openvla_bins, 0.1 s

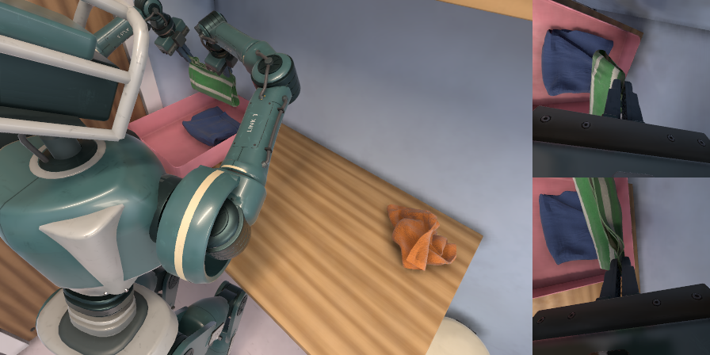R -127 -350 940, 5 18 98, 52 -84 13, 4. L -277 -429 1013, 32 33 89, 52 -84 13, 4. Base. Camera 1475, 2 -69 -72

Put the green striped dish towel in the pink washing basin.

128 129 130 128 129 127 7 128 129 130 129 126 128 5 128 128 128
